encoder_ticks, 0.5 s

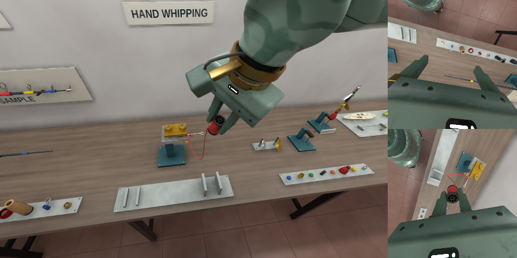R joints 135 39 -94 128 -100 93 -66, 392 -93 318, 25 17 -95, 76 58 30, 26. L joints 150 86 -117 116 157 -139 85, 374 431 283, 0 0 -100, 0 100 0, 110. Torso joints 267. Base. Head -8 45. Camera 177 -11 524, 70 -10 -71, -14 -99 0
3587,2490,979,3506,908,3105,1302,26,3757,3021,715,3373,3830,468,3019,110,267,0,0,2048,1956,2561

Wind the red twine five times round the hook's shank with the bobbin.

3440,2413,799,3340,871,3051,873,0,3758,3021,716,3373,3832,467,3021,110,266,0,0,2048,1956,2560
